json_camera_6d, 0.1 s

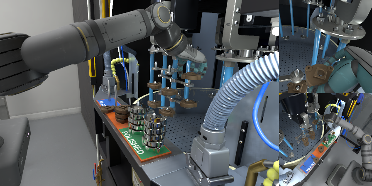R 164 -57 564, 11 65 75, 97 8 -22, 32, tips 14 8 105, 13 67 105, 6 38 53. Base. Camera 1163, 1 -96 -29
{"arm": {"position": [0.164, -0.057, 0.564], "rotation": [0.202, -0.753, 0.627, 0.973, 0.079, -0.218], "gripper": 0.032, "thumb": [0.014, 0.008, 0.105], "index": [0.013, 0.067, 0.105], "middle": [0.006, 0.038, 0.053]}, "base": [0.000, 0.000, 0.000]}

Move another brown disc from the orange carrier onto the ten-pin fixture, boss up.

{"arm": {"position": [0.166, -0.060, 0.572], "rotation": [0.202, -0.753, 0.626, 0.973, 0.079, -0.219], "gripper": 0.017, "thumb": [0.016, 0.029, 0.101], "index": [0.015, 0.047, 0.101], "middle": [0.006, 0.038, 0.053]}, "base": [0.000, 0.000, 0.000]}
